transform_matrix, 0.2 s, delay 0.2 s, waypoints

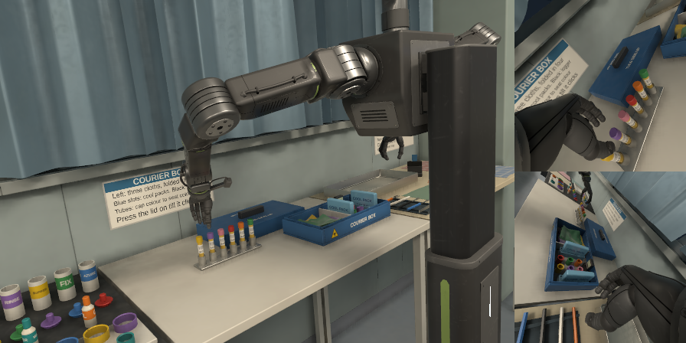R 301 -397 205, 0 1 -100, 70 72 0, 32, tips 13 17 105, 18 62 105, 4 62 105, -11 62 102, -23 63 92. L 470 353 131, 0 -1 -100, -87 49 0, 33, tips 13 -17 105, 18 -62 106, 3 -63 105, -11 -63 102, -23 -64 92. Base. Camera -464 921 473, 76 -63 -19, -65 -75 -10
right matrix: -0.719 0.695 -0.002 0.301 0.695 0.719 0.006 -0.397 0.005 0.003 -1.000 0.205; gripper: 0.032; thumb: 0.013 0.017 0.105; index: 0.018 0.062 0.105; middle: 0.004 0.062 0.105; ring: -0.011 0.062 0.102; little: -0.023 0.063 0.092
left matrix: -0.489 -0.872 -0.001 0.470 -0.872 0.489 -0.009 0.353 0.008 -0.004 -1.000 0.131; gripper: 0.033; thumb: 0.013 -0.017 0.105; index: 0.018 -0.062 0.106; middle: 0.003 -0.063 0.105; ring: -0.011 -0.063 0.102; little: -0.023 -0.064 0.092
base: 0.000 0.000 0.000

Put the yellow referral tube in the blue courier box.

right matrix: -0.721 0.693 -0.001 0.301 0.693 0.721 0.002 -0.398 0.003 0.001 -1.000 0.205; thumb: 0.013 0.017 0.104
left matrix: -0.488 -0.873 0.004 0.475 -0.873 0.488 -0.006 0.386 0.003 -0.006 -1.000 0.093; thumb: 0.013 -0.018 0.105; index: 0.018 -0.061 0.106; middle: 0.004 -0.062 0.105; ring: -0.011 -0.062 0.102
